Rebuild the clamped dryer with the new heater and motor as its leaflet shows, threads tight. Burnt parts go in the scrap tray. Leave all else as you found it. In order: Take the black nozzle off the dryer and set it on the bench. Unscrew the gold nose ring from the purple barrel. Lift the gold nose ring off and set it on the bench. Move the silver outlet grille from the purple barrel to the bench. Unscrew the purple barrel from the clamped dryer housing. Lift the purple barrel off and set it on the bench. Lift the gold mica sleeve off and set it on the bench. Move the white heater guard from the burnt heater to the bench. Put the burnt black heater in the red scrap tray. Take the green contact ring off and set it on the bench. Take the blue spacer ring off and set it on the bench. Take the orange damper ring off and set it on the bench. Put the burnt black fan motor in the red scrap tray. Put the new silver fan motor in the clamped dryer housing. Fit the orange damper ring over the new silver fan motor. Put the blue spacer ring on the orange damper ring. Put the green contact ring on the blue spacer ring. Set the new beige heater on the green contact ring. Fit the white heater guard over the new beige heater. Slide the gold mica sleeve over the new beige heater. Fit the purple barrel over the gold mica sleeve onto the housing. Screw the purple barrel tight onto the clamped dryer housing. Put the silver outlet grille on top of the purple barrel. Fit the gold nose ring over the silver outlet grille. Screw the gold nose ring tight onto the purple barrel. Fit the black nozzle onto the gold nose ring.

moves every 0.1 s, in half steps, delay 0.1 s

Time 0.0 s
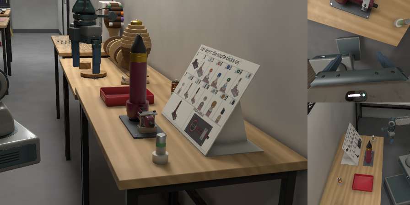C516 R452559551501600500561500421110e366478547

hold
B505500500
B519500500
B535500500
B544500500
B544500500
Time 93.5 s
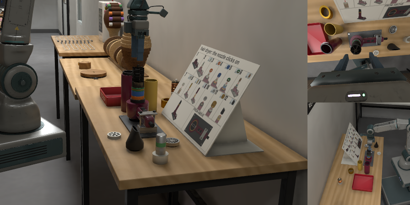C516 R488559600500600500528500404064e405478576

R502588508
R499590502
R498574499
R501548498
R500524500
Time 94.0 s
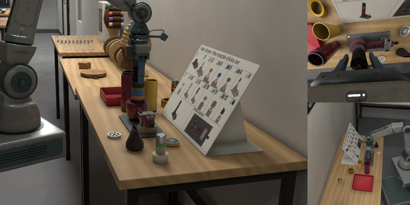C516 R489580602500600500528500404064e413480582

R500508500
hold
hold
R500500500500500500473
hold
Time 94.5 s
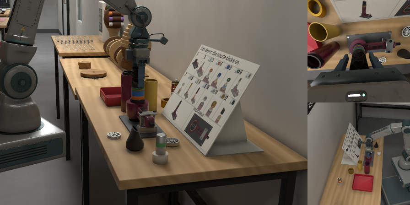C516 R489582602500600500528500404062e414481583

hold
hold
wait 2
R500470500
R498442504
R493426521
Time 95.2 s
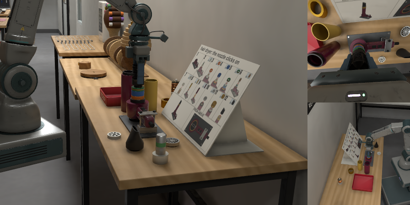C516 R489578602500600500528500404042e413481582

R485428544
R478444567
R471462584
R469484597
R468500598
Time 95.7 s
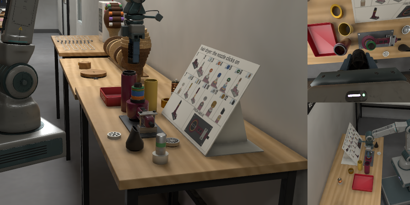C516 R483563619500600500528500404042e407479581

R469512597500500500500
R468522594
R468532594
R470542590
R473550585e512518554
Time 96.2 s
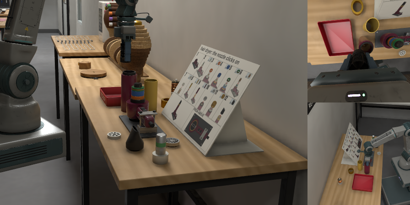C516 R474570647500600500528500404042e411482592

R473558581
R475568573
R479576561
R483584548
R488586535
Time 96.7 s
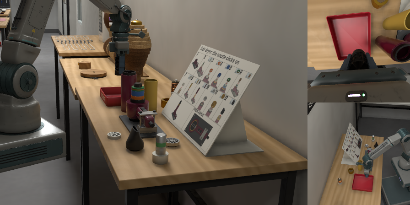C516 R468587664500600500528500404042e415487605

R492572519
R496550507
R499526502
hold
hold
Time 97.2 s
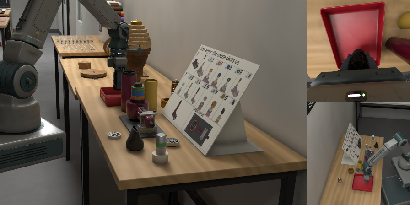C516 R466601668500600500528500404042e419492614

hold
hold
R500520500
R500542500
R500552500
R500546500
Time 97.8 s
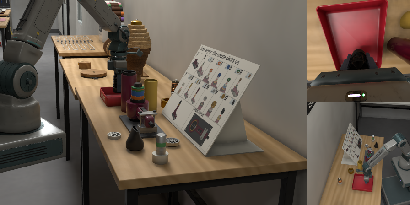C516 R466606668500600500528500404042e420494615

R500532500
R500518500
R500506500
hold
hold
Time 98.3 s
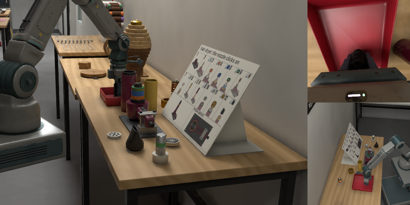C516 R466613668500600500528500404042e422496619

R498502499500500500521
hold
R500500500
hold
R500484500
R500456500
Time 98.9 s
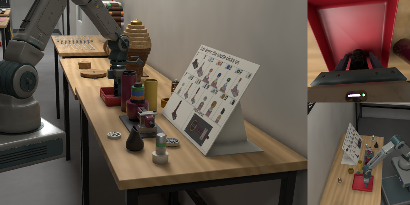C516 R466613668500600500528500404063e422497619

R500430500
R501416498
R502410496
R503404495
R509404480500500500503
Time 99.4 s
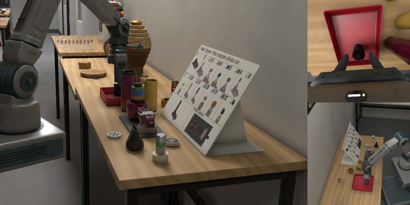C516 R466595668500600500528500404063e417490611

R516410457
R523424433
R528440418
R531454408
R534464403
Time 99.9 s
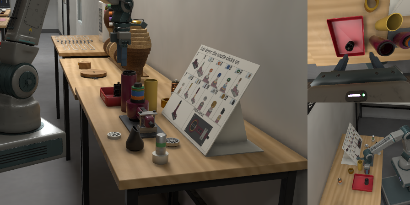C516 R471573654500600501528501404066e412483597

R533474400
R534484398
R534492398
R535500396
R536512399
